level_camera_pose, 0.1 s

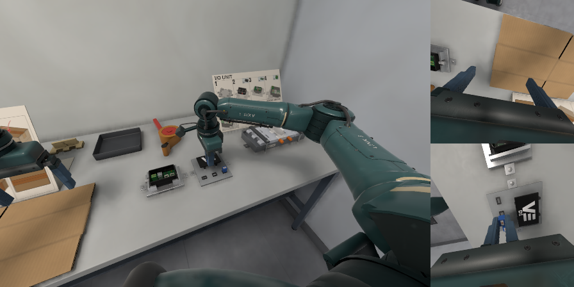R -20 381 393, 1 100 0, -37 0 93, 13. L -416 308 215, 0 100 0, -93 0 -37, 110. Base. Camera 466, 0 61 79, 100 0 0
R495595348501600500463500593013 L396577304500600500407500463110 B500500500

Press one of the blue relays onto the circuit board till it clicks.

R483591347501600500463500593007
